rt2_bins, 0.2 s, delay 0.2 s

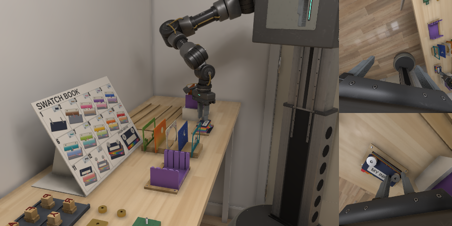R 330 -263 51, 0 0 -100, -11 -99 0, 30. L 551 350 480, 0 0 -100, 0 -100 0, 110. Base. Camera 1280 706 494, -59 -75 -30, -79 62 0

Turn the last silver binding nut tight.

0 128 128 128 129 129 217 185 128 128 128 128 128 128 0 128 128 128
